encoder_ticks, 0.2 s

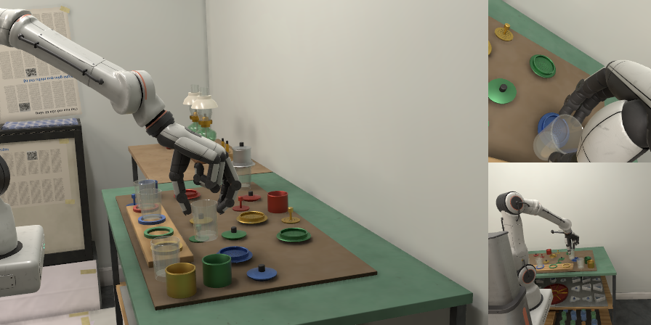R joints 30 -3 121 18 31 -47, 559 -212 912, 2 -2 -100, 98 -19 2, 51, tips 21 28 177, 34 100 178, 9 101 178, -15 61 79, -31 60 72. Torso joints 379. Base. Camera 307 -1441 1270, 26 94 -21, 96 -28 -3
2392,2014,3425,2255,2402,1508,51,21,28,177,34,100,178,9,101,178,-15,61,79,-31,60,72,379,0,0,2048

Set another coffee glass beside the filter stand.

2395,1932,3511,2244,2406,1523,36,22,38,175,33,93,177,9,98,177,-15,62,79,-31,60,72,379,0,0,2048
